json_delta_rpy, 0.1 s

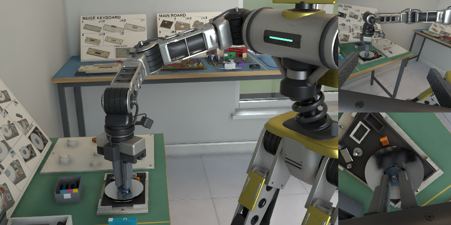R 517 -98 845, 1 0 -100, -45 89 0, 15. L 255 302 1074, 26 -96 -10, -96 -26 -3, 110. Base. Camera 845 663 1327, -49 -80 -35, -85 53 -3

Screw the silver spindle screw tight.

{"right": {"grip": 0.01}}
